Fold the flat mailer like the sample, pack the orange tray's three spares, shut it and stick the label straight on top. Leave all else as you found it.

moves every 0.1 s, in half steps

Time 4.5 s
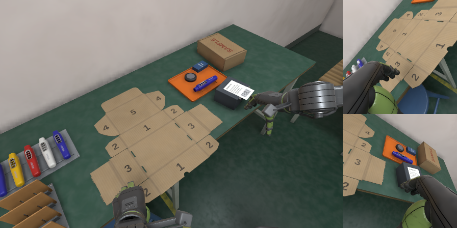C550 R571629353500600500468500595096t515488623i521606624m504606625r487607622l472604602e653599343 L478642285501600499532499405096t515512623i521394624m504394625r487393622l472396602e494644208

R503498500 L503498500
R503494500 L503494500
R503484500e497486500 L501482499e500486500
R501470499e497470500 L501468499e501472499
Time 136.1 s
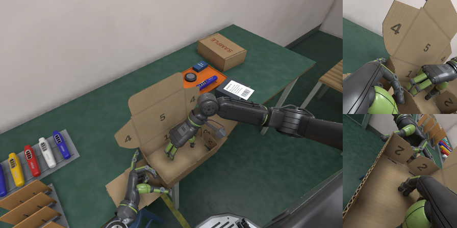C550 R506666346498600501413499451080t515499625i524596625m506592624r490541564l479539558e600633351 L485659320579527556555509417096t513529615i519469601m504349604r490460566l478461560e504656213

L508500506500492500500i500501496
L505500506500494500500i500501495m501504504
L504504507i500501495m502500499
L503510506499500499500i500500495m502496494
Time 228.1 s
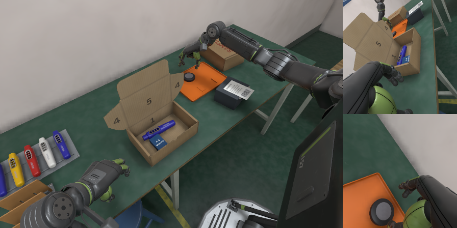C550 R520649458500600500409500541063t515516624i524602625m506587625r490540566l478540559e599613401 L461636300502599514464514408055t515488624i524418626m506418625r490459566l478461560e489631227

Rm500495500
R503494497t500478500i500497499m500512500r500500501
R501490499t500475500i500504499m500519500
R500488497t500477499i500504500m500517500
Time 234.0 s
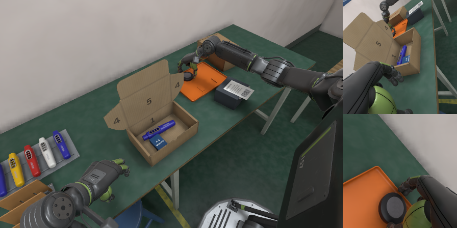C550 R517662459499600501417499556066t515513624i523593625m506595625r490540566l479540559e597618398 L461636301502599514464514408055t515488624i524418626m506418625r490459566l478461560e489631227

R500412497t500503500
R500428497
R500466497t499502500
Rt499502500
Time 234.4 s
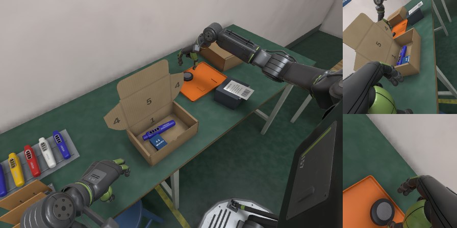C550 R517649459500600501417500556062t515515624i523591625m506595625r490540566l479540559e597613400 L461636300502599514464514408055t515488624i524418626m506418625r490459566l478461560e489631227

R501498499t500502500
Rt500501500i500496501m500498500
Rt501507499i500493501m500495500r500500498l500500499
Rt500487500i500499500m500495500r500500499l500499500
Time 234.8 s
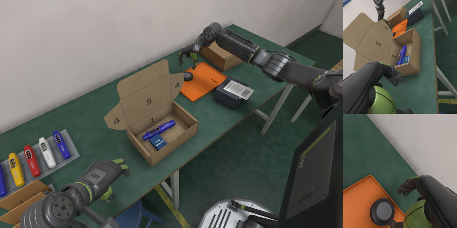C550 R517649459500600500417500556059t515517624i523589625m506594625r490540566l479540559e597613401 L461636300502599514464514408055t515488624i524418626m506418625r490459566l478461560e489631227

R500492497t500474500i500513500m500508500
R500486497i500512500m500512500r500500501l500500501
R501486499t500484499i500508500
Ri500504499
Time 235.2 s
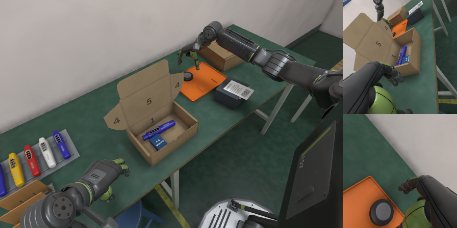C550 R517648459500600500417500556092t515493624i523599626m506602625r490540566l479539560e597613401 L461636300502599514464514408055t515488624i524418626m506418625r490459566l478461560e489631227

Rm500501500
hold
R500498497t500503500i500497500m500496500
R494526500t500506500i500494500m500495500
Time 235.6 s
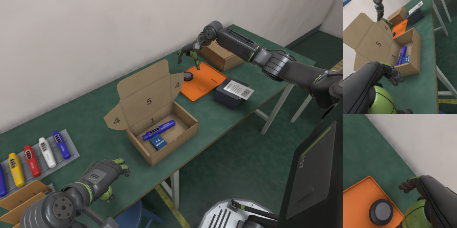C550 R518648459500600500417500556094t515492624i523601625m506602625r490540566l479539560e597613401 L461636300502599514464514408055t515488624i524418626m506418625r490459566l478461560e489631227

R491560502i500494500m500495500
R491574502t500505500i500494500m500495500
R496568501t500506500i500494500m500495500
R499552499t500506500i500494500m500495500
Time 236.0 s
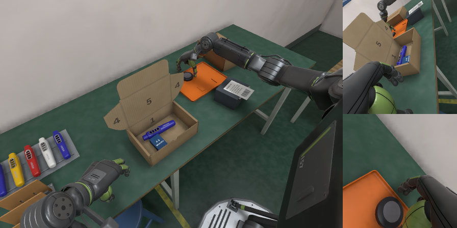C550 R516662460500600500417500556080t515499624i523592625m506595625r490540566l479539560e594617398 L461636300502599514464514408055t515488624i524418626m506418625r490459566l478461560e489631227

R501534499t500506500i500494500m500495500
R503520497t500506500i501498500m500495500
R504510496t500507500m500495500
Rm500495500
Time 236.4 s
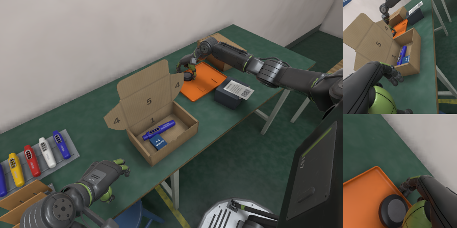C550 R515666460500600500417500556074t515502624i524592625m506590625r490540566l479539560e592618397 L461636300502599514464514408055t515488624i524418626m506418625r490459566l478461560e489631227

Rt500507501i500498501m500495500
Rt500507501m501500500
Rm500501500
Rt500506500i500499500
Rt500507501i500496501m500497500r500500499l500500499
R503506497t501514500i500492501m500493499r500500497l500500497
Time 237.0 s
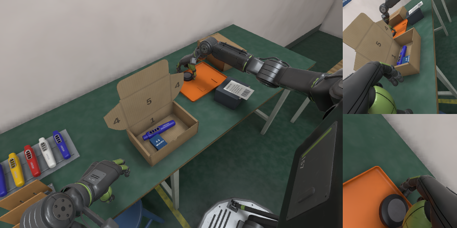C550 R515666460501600500417500556073t515503624i524593625m506588625r490540566l479539560e592618397 L461636300502599514464514408055t515488624i524418626m506418625r490459566l478461560e489631227

R503500497t501522499i499488500m500489498
R503482497t501523499r500500497l501500497
R503460497t501521498i500488500m500489498r500500497l501501498
R501426499t501520498i500487500m500488499r500500497l501501498
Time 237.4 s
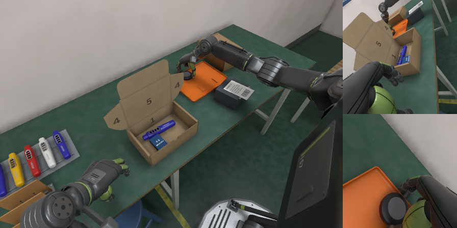C550 R515664460501600500417501556063t516510624i523590625m506585625r490540563l479539557e593617398 L461636301502599514464514408055t515488624i524418626m506418625r490459566l478461560e489631227

R500408500t500520498m500489499r500500497l500500498e508468517
R499432499r500500497l500500498e504472513
R500470497t499521497i499489500l500500498
Rr500501497l500501498
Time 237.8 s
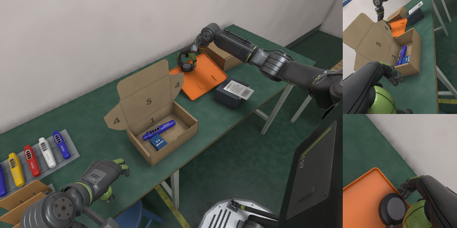C550 R516650460500600500417500556063t516509625i524589625m506584625r490540559l479540554e595612401 L461636300502599514464514408055t515488624i524418626m506418625r490459566l478461560e489631227

Rl500501498
Rt498521498i500489500
Rr499501499l500501499
Rl500501499
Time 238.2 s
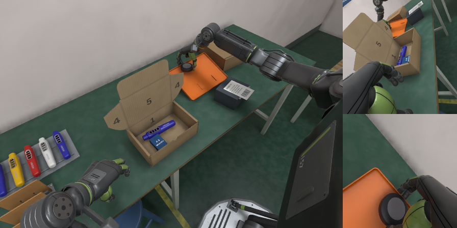C550 R516650460500600500417500556063t516509624i523589625m506584625r490541557l478541552e595612401 L461636300502599514464514408055t515488624i524418626m506418625r490459566l478461560e489631227

R500496497r499502499
R499494499499500501500 L500498497503502500500
hold
R500494497499500501500 L500498497500500500500
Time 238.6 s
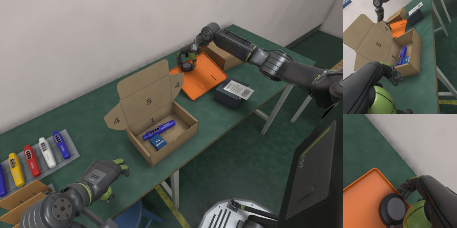C550 R515650460500600500417500556063t515509625i524589625m506584625r490542556l478542551e594612401 L461636300502599515464515408055t515488624i524418626m506418625r490459566l478461560e490631227

hold
hold
R501496499
hold
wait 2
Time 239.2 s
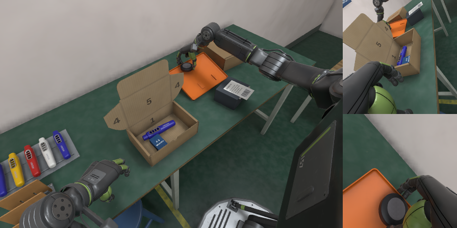C550 R515650460500600499418500557062t515509625i524589625m506584625r490543556l478542551e594612401 L461636300502599515464515408055t515488624i524418626m506418625r490459566l478461560e489631227

hold
Rt500521498
hold
hold
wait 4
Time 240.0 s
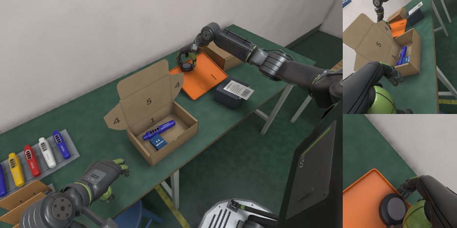C550 R515650460500600499418500557062t515509625i524589625m506584625r490543556l478542551e594612401 L461636300502599515464515408055t515488624i524418626m506418625r490459566l478461560e489631227

hold
hold
hold
hold
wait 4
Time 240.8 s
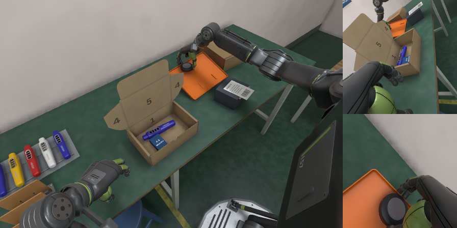C550 R515650460500600499418500557062t515509625i524588625m506584625r490543556l478542551e594612401 L461636300502599515464515408055t515488624i524418626m506418625r490459566l478461560e489631227

hold
hold
R500510497
R500524497
R500530497m500489498
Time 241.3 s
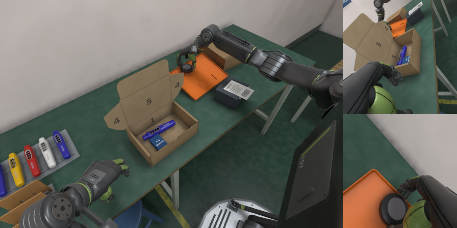C550 R515653460500600499418500557062t515509625i524588625m506584626r490543556l478542551e594613400 L461636300502599515464515408055t515488624i524418626m506418625r490459566l478461560e489631227

R500528500
R500530500
R500530497i499490500
R500526497
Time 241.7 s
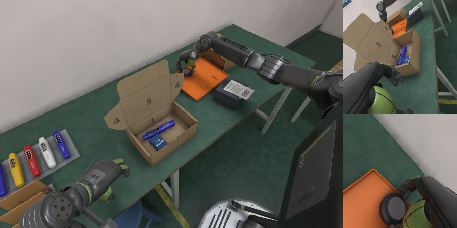C550 R515659461500600499418500557061t515510625i524588625m506584625r490543556l478542551e593615399 L461636300502599515464515408055t515488624i524418626m506418625r490459566l478461560e489631227

R501522499
R501518499
R501514499
R501508499
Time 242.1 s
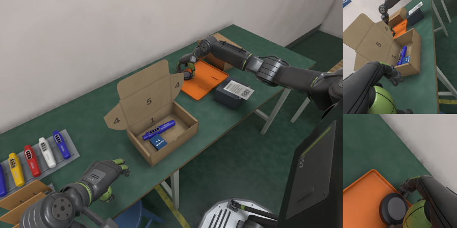C550 R515665461500600499418500557062t515510625i523588625m506584626r490543556l478542551e591617398 L461636300502599515464515408055t515488624i524418626m506418625r490459566l478461560e489631227

R500506497
R500506497 L501500499
hold
hold
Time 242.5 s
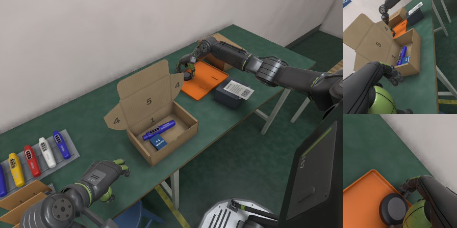C550 R515665461500600499418500557062t515509625i523588625m506584625r490543556l478542551e591617398 L461636300502599515464515408055t515488624i524418626m506418625r490459566l478461560e490631227

hold
R500502497t500516499i500493500m500492499
R501498499t500505500i500498500m500497500
R501496499t500499500i500501500m500501500
R500494497t500497500i500503500m500503500
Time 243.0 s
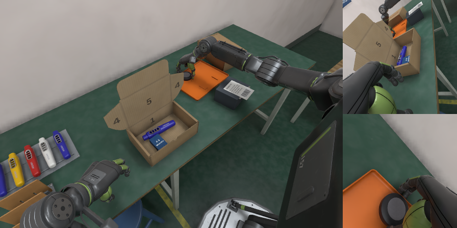C550 R515665461500600499418500557065t515507625i524589625m506585626r490543556l478542551e591617398 L461636300502599515464515408055t515488624i524418626m506418625r490459566l478461560e490631227

R502488496t500496500i500505500m500505500
R503482497t500493500i500507500m500508500r500500503l501498502
R506476495t500495500i500502500m500505500r500499504l501497504
R509474489i500499500r500498507l500499504
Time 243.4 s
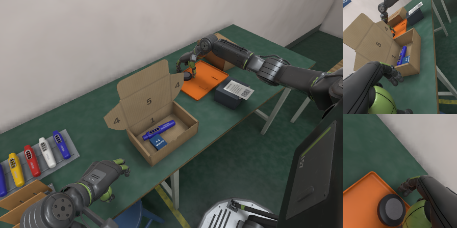C550 R515663461499600499418500557077t515501625i524595626m506592626r490542558l479540553e593616398 L461636300502599515464515408055t515488624i524418626m506418625r490459566l478461560e490631227

R515478481r500499504l500499503
R521484475r500500504
R515490484r500500502l500500502
Rr500500502l501500502
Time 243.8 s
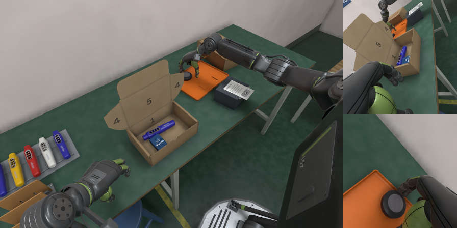C550 R518659457499600499418500557076t515501625i524592626m506592626r490541564l478539557e599617399 L461636300502599515464515408055t515488624i524418626m506418625r490459566l478461560e490631227

R500496497r500500502
Rl501500502
R500498497r500499501
R503506497r500499501l500500502
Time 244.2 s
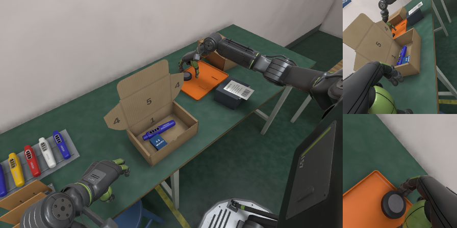C550 R518660457499600499417500556076t515501625i524592626m506592626r490541566l479539559e599617399 L461636300502599515464515408055t515488624i524418626m506418625r490459566l478461560e490631227

R504514496
R507512493
R510506491
R519504485
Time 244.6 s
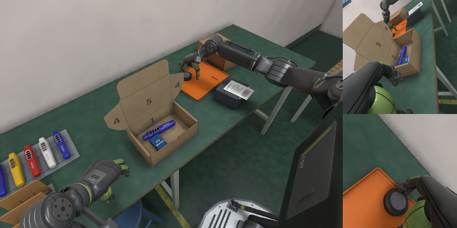C550 R520661456499600500418499557078t515501625i524592626m506596625r490540566l478539560e601618398 L461636300502599515464515408055t515488624i524418626m506418625r490459566l478461560e490631227

R526504481
R531504477m501495500
R531504477m501494500
R528502480m501493500
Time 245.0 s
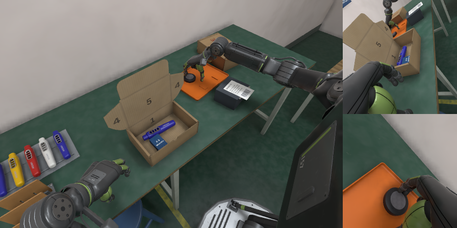C550 R525662452498600500417499556078t515501625i524592626m507596625r490540566l478539560e609619398 L461636300502599515464515408055t515488624i524418626m506418625r490459566l478461560e490631227

R522500483m500493500
R510492491
R499484501m500495500
R483474511
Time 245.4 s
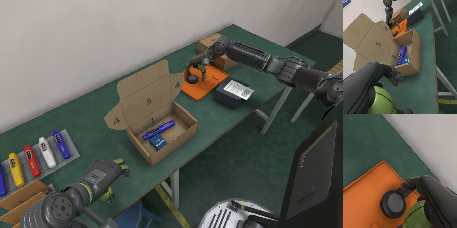C550 R527660451499600499417500556075t515501625i524592626m507589625r490540566l478539560e612619398 L461636300502599515464515408055t515488624i524418626m506418625r490459566l478461560e490631227

R474472513m500502500
R480480508m499503500
hold
R501496499m500502500
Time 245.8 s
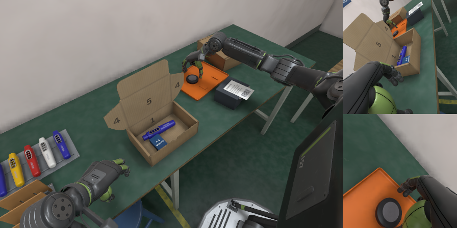C550 R523657453500600499417500556076t515501625i524592626m506591625r490540566l478539560e606617399 L461636300502599515464515408055t515488624i524418626m506418625r490459566l478461560e490631227

hold
hold
hold
R501498499
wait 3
R500518497
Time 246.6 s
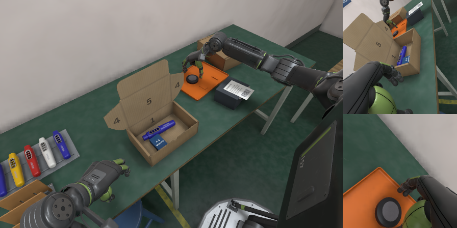C550 R523657453500600499417500556077t515501625i524592626m507592625r490540566l478539560e607617399 L461636300502599515464515408055t515488624i524418626m506418625r490459566l478461560e490631227

R500538497
R500540497
R499528499
R500516497
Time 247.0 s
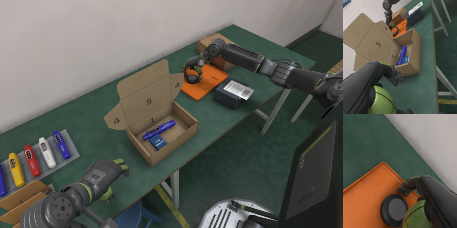C550 R522665453500600499417500556077t515501625i524592626m507592625r490540566l478539560e606620398 L461636300502599515464515408055t515488624i524418626m506418625r490459566l478461560e490631227

hold
hold
Rm500500501
Rt500504500i500496500m500495501
hold
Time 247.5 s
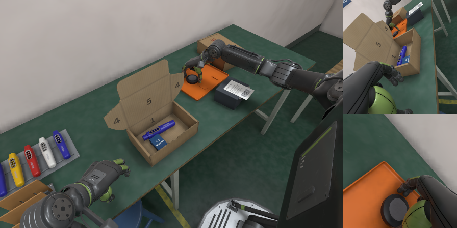C550 R522665453499600500417499556073t515502625i524590626m506592625r490540566l478539560e606620397 L461636300502599515464515408055t515488624i524418626m506418625r490459566l478461560e490631227

Ri500496500m500495501
Rt500504500i500496500m500495500
Ri500496500m500495500
Rt500504500i500495500
Rt500503500i500495500m500500501
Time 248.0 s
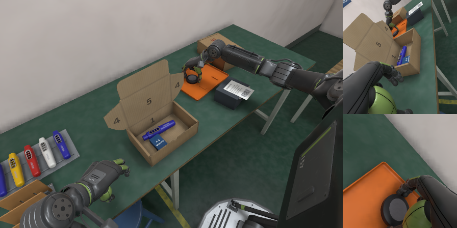C550 R522665453499600500417499556066t515507625i523585625m506590625r490540566l478539560e606620397 L461636300502599515464515408055t515488624i524418626m506418625r490459566l478461560e490631227

Rt500504500i500495500m500500501
Rt500502500i500499500m500498500
Rt500510500i500496500m500493500r500500498l500500498
Rt501517499i499493500m500489499r500500497l501500497
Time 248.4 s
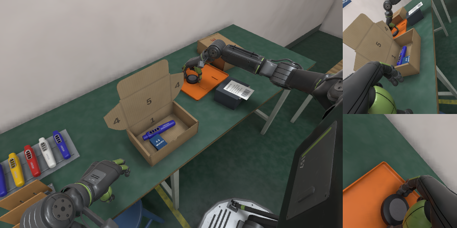C550 R522665453499600500417499556064t515509625i524583626m506591625r490540566l478539559e606621397 L461636300502599515464515408055t515488624i524418626m506418625r490459566l478461560e490631227

Rt501520498i499490499m500488499
Rt502519498i499487499m500490499r500500497l501501497
Rt502520497i499484498r500500497
Rm500493499l500500498
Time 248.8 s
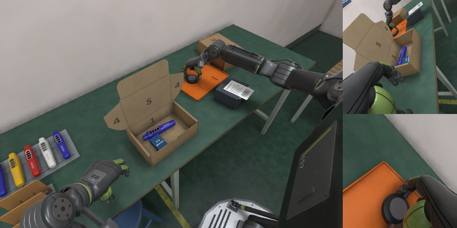C550 R522665453499600500417499556058t515512625i524584626m506585625r490540562l479540556e606620397 L461636300502599515464515408055t515488624i524418626m506418625r490459566l478461560e490631227

Rr500500497l500500498
hold
Rr500501497l500501498
hold
R503498497
R503490497r500501498l500501498
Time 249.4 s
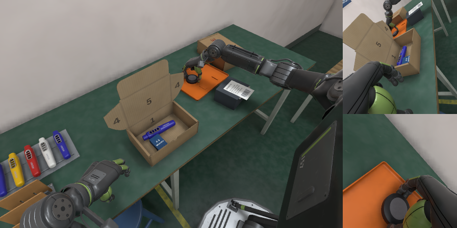C550 R522665453499600499417499557058t515511624i524584625m506585625r490541558l478541553e606620397 L461636300502599515464515408055t515488624i524418626m506418625r490459566l478461560e490631227

R500472497
R499448499
R500422500t503520497r500502499
R501412499
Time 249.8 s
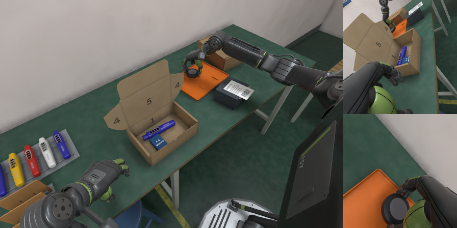C550 R522655453499600499417500556058t515511624i524583625m506584625r490542556l478542551e606617399 L461636300502599515464515408055t515488624i524418626m506418625r490459566l478461560e490631227

R500440497
hold
hold
hold
